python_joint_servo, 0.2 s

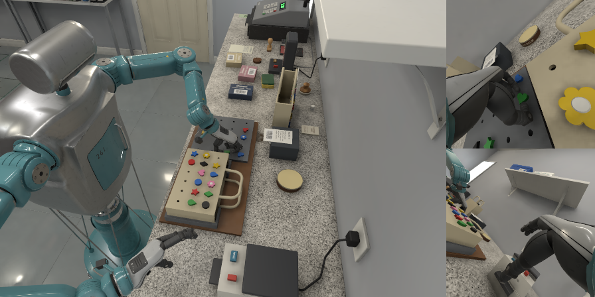R joints 9 95 -25 112 -141 -29 -139, 490 -316 154, 58 52 -63, 45 45 77, 96, tips 15 -12 123, 21 106 124, 4 106 125. L joints 95 38 -102 109 46 -76 92, 540 164 22, 0 0 -100, -98 -19 0, 18, tips 17 -23 106, 17 -70 108, 6 -44 74. Torso joints 297. Base. Camera 654 -612 859, -12 69 -72, 99 17 0
right.servo_j([0.159, 1.658, -0.433, 1.956, -2.465, -0.515, -2.433])
right.gripper.move(0.096)
right.move_thumb(0.015, -0.012, 0.123)
right.move_index(0.021, 0.106, 0.124)
right.move_middle(0.004, 0.106, 0.125)
left.servo_j([1.666, 0.670, -1.786, 1.901, 0.800, -1.322, 1.599])
left.gripper.move(0.018)
left.move_thumb(0.017, -0.023, 0.106)
left.move_index(0.017, -0.070, 0.108)
left.move_middle(0.006, -0.044, 0.074)
torso.move(0.297)
base.move(0.000, 0.000, 0.000)

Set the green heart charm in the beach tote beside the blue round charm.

left.gripper.move(0.011)
left.move_thumb(0.018, -0.028, 0.106)
left.move_index(0.018, -0.065, 0.108)
